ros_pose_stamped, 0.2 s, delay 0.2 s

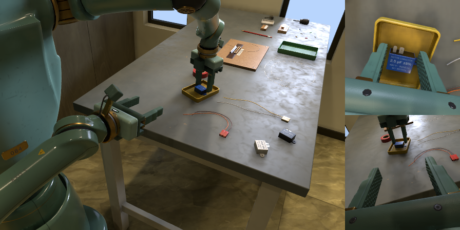R 343 258 934, -4 98 -18, 100 4 0, 66. L 304 601 826, 0 2 -100, 98 -22 -1, 45. Camera 728 -144 1322, -48 64 -60, 78 62 3
right_pose: {position: {x: 0.3435, y: 0.2581, z: 0.9343}, orientation: {x: -0.529, y: -0.554, z: -0.445, w: 0.463}}
right_gripper: {position: 0.0658}
left_pose: {position: {x: 0.3043, y: 0.6006, z: 0.8263}, orientation: {x: -0.780, y: -0.625, z: -0.005, w: 0.007}}
left_gripper: {position: 0.0448}

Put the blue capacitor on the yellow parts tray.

right_pose: {position: {x: 0.3433, y: 0.2577, z: 0.9346}, orientation: {x: -0.529, y: -0.554, z: -0.445, w: 0.463}}
left_pose: {position: {x: 0.3044, y: 0.5998, z: 0.8929}, orientation: {x: -0.780, y: -0.625, z: -0.005, w: 0.007}}
